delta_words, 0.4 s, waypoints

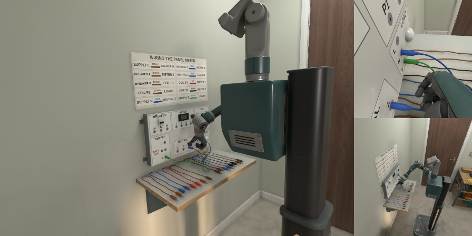R 83 369 1130, -57 76 30, 77 38 51, 28, tips 16 18 107, 16 76 108, 6 44 76, -10 41 68, -22 39 59. Base. Camera 474, -1 15 99, 100 6 0

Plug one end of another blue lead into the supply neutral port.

R right 1 up 9 near 89 tipnear 11 cw 11 tipright 5 open 1t500500500i500500500m500500498r501500498l500500500 B500500500
